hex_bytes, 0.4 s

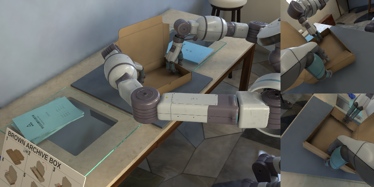R 179 1060 1701, 24 95 19, -76 30 -58, 5, tips 22 49 151, 30 74 152, 6 76 152. L -70 1031 1511, -1 100 0, -79 -1 -61, 35, tips 21 -31 153, 30 -87 155, 6 -85 154. Base. Camera 1102, -2 59 81, 100 4 0

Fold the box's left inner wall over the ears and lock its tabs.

800800800800800800FFF8008008008008008008008008007F98128ED5BD7F4807B3180080080080080F8038007EB803800800800
